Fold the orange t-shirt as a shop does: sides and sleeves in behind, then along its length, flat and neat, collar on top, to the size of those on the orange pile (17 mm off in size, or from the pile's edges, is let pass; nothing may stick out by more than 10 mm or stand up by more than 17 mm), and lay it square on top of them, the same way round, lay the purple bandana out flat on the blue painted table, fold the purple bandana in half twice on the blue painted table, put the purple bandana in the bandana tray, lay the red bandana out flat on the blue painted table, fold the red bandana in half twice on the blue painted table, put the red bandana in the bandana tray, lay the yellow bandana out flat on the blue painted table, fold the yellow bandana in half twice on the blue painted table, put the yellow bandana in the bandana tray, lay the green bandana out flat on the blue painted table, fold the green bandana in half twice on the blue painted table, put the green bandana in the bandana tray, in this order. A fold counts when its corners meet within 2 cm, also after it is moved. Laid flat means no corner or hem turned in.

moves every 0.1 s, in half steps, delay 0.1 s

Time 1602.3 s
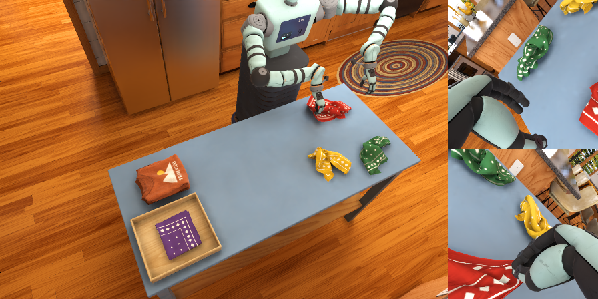C556 R619793508500600501528501404000t513539601i517545604m504546604e538742514 L687784541500600500464499593042t512488605i518433605m503433605e711714626

hold
hold
hold
hold
hold
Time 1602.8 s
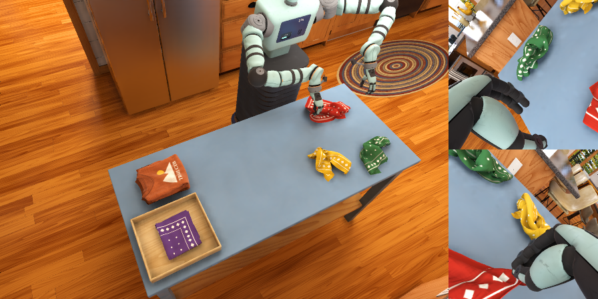C556 R617792506500600501528501404000t513539601i517545604m504546604e536742514 L687784541500600500464499593042t512488605i518433605m503433605e711714626

hold
hold
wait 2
R498496500500500498500
hold
hold
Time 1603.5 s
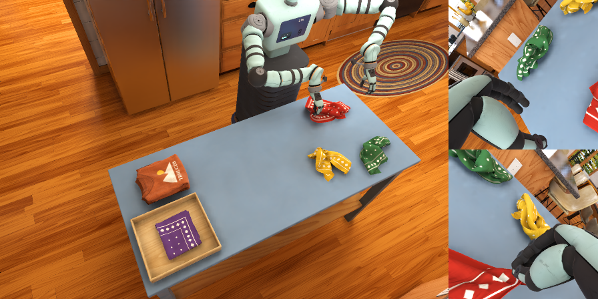C556 R617792506500600501528501404000t513539601i517545604m504546604e536742514 L687784541500600500464499593042t512488605i518433605m503433605e711714626

L498498496498498498500t500503500i500498500m500498500
L495500491498496498500t500508500i500492500m500492500
L494504481498494498500t500511500i500489500m500489500
L490506471498492498500
L488510465496490499500t500506500
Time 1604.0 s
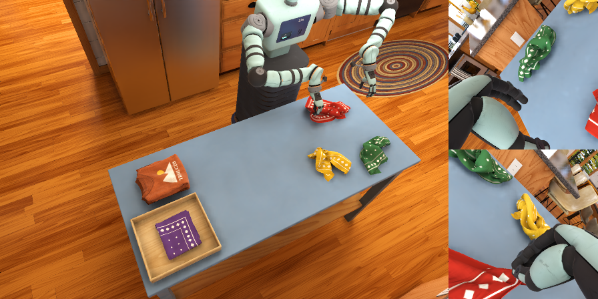C556 R617792506500600501528500404000t513539601i517545604m504546604e536742514 L687785538501600499461501592058t512495605i518425605m503425606e711715623

L487512459494488497500
L486514453494488497500
L484514452496488497500
L484516452493486495500
L484518452493486495500
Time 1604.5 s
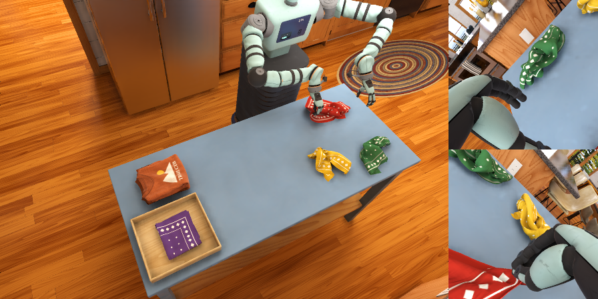C556 R617792506500600501528501404000t513539601i517545604m504546604e536742514 L683790525503600495451506587065t512500605i518422605m503422605e707720610

L484520454494486497500
L485520458494488497500
L487520463496490497500
L488520469496490499500
L489520477496494499500
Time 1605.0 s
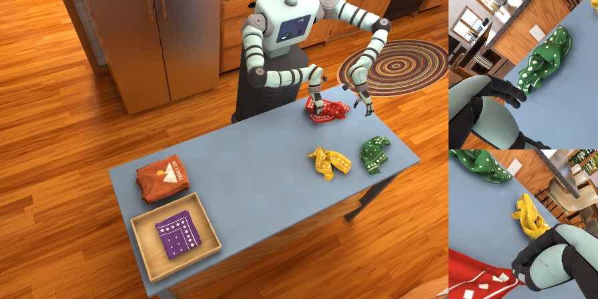C556 R617792506500600501528501404000t513539601i517545604m504546604e536742514 L680796513507599491441511580065t512500605i518422605m503422605e699727597

L490520485498496498500e481514478
L491522495
L494522501
R498498502 L495526505
L493528507
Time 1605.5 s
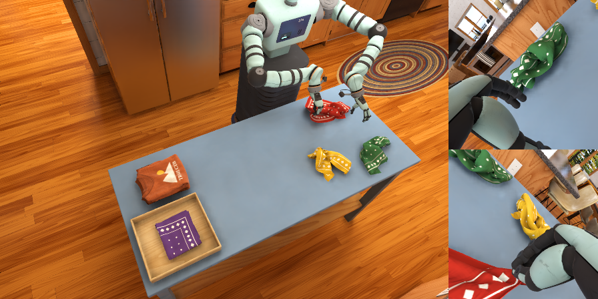C556 R617792506500600501528501404000t513539601i517545604m504546604e536742514 L678803510508599490439512578065t512500605i518422605m503422605e695732592

L493528509
L493526509
L493522509
L491518511
L491510509
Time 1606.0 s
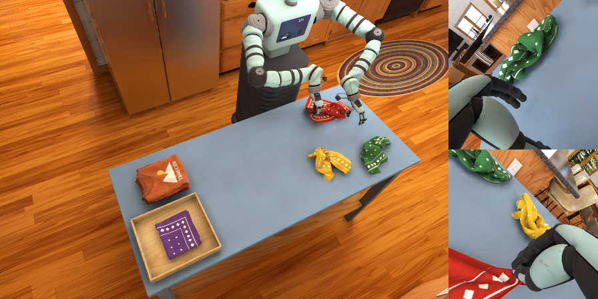C556 R617792506500600501528501404000t513539601i517545604m504546604e536742514 L676811511508599490439512578065t512500605i518422605m503422605e694737592

L491508509
L491506511
L491504511
L493502509
L495500505
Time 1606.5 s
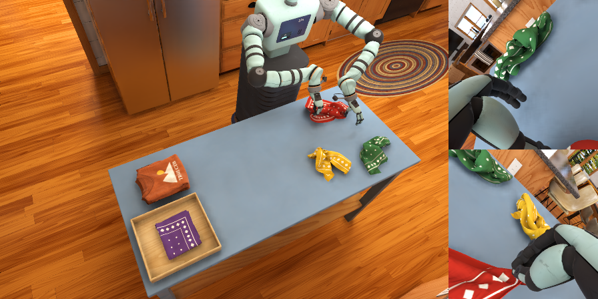C556 R617792506500600501528501404000t513539601i517545604m504546604e536742514 L674814514508599490439513578065t512500605i518422605m503422605e694739592

L496498502
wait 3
L498498502
L498500502
L496502502
hold
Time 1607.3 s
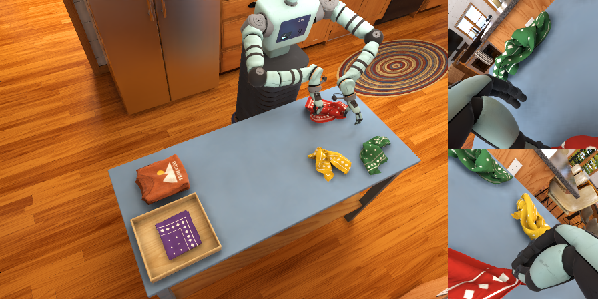C556 R617792506500600501528501404000t513539601i517545604m504546604e536742514 L674814514508599490439513578065t512500605i518422605m503422605e694740592

L496498502
L498498502
L498500502
hold
L500498502
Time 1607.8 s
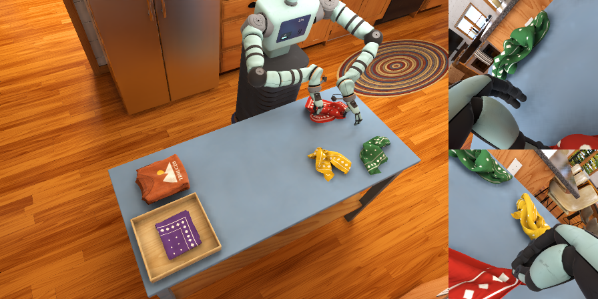C556 R617792506500600501528501404000t513539601i517545604m504546604e536742514 L673815514508599490439513578065t512500605i518422605m503422605e694741592

hold
Lt501500500
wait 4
L500500500t500499499
L502498500
L504498500
L506498497t500499500
L506496497
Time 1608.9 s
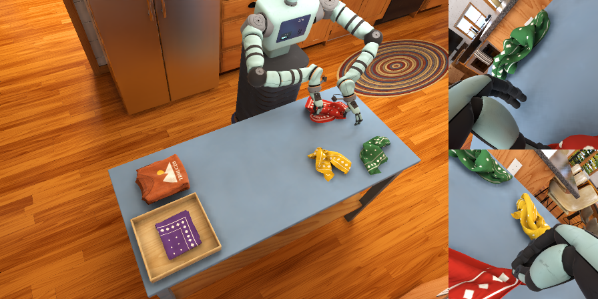C556 R617792506500600501528501404000t513539601i517545604m504546604e536742514 L674815514508599490439512578065t513499604i518422605m503422605e694741592

L508498497t500500501
L509498495
L509498495
L511500495
L513498494t500498500
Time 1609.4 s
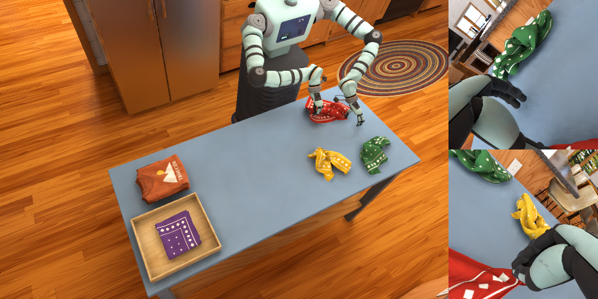C556 R617792506501600501528500404000t513539601i517545604m504546604e536742514 L676815512508599491439512578066t513501604i518422605m503422605e694741592

L513498494t500497500
L513498492
L515498492
L513498492t499498500
L513498494
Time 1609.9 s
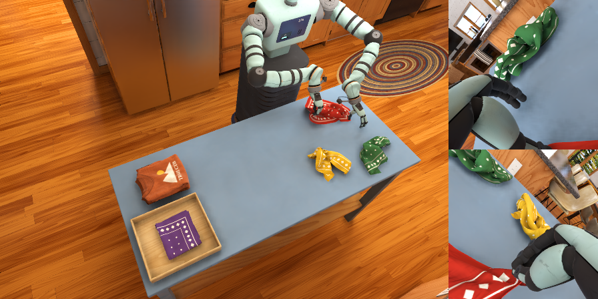C556 R617792506500600501528501404000t513539601i517545604m504546604e536742514 L680815510508599491439512578065t513500604i518422605m503422605e694741592

L513498494
L515496494
L513498492
L511498493
L511498495t500500501
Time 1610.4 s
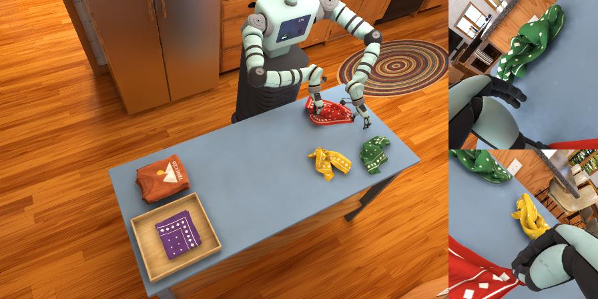C556 R617792506500600501528501404000t513539601i517545604m504546604e536742514 L684815507508599491439512578064t512499604i518422605m503422605e693741591

L511498495
L510498497
L508498497
L508498497t500498500
L506498497
